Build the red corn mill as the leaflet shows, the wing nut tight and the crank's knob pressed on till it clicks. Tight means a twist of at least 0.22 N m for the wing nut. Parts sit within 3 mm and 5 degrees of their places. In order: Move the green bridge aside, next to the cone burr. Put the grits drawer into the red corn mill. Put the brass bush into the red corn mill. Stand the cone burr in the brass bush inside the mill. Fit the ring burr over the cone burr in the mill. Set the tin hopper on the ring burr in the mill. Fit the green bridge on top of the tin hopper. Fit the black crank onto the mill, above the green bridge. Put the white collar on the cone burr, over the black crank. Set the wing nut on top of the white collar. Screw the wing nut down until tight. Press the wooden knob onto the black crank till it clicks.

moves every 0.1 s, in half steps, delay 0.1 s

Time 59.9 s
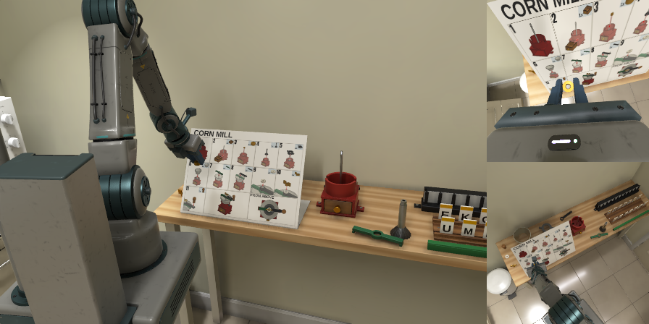C523 R460627565527582551587501451021e431507487

R611472483500496500500
R604474485501496498500
R602478486501496498500
R607478487
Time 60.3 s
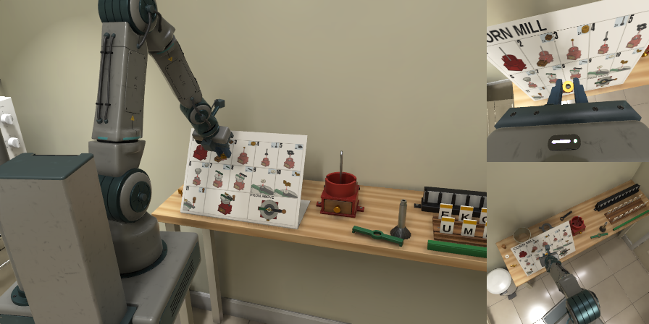C523 R479622561526582551589500454021e443505480

R610480487500496500500
R614482488500496500500
R618482486502496501500
R621484489502496501500
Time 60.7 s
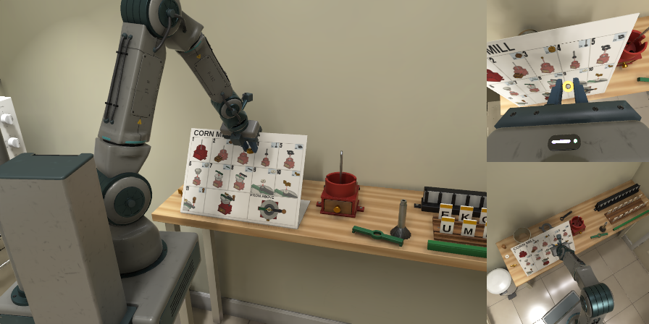C523 R503617557525582552590500457021e456507475

R621486492501496498500
R619490495501496498500e566530495
R619492497500496500500e569534498
R619496500500496500500
